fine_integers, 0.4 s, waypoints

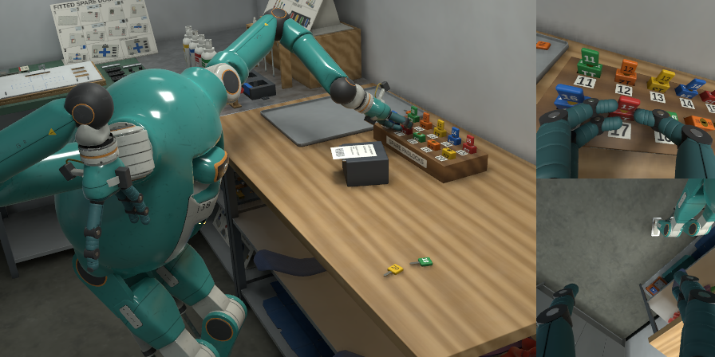R 202 -464 254, 0 0 -100, 0 100 0, 126, tips 0 -75 146, 12 74 147, -12 74 147. L 518 530 70, 65 47 -59, 69 -69 22, 16, tips 0 19 130, 12 -17 132, -12 -11 130. Base. Camera 807 -1254 818, -34 83 -45, 94 34 -8
20238,-46403,25395,-2,-31410,-5,12610,0,-7490,14558,1151,7365,14673,-1152,7365,14673,51758,52997,6954,-24091,-11596,-13277,1569,0,1858,13011,1151,-1727,13166,-1152,-1115,13021,0,0,0

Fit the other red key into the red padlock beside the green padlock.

20243,-46407,25395,-2,-31410,-4,12610,0,-7487,14559,1152,7360,14675,-1151,7360,14675,51755,53006,6969,-24089,-11597,-13276,2254,0,2264,13003,1152,-2131,13168,-1152,-1532,13024,20,-14,1
